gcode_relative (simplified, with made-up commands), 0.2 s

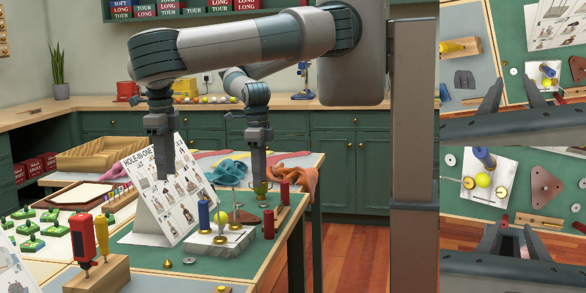R 320 22 175, 0 -1 -100, 3 -100 1, 53. L 510 262 258, 0 0 -100, 1 -100 0, 46. Base. Camera -127 1547 642, 34 -91 -22, -94 -34 -6

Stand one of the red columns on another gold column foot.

T1 G91 G1 X-11.4 Y10.4 Z-23.7 A-0.1 B0.0 C-0.6 S53.4
T2 G91 G1 X5.3 Y17.2 Z-12.6
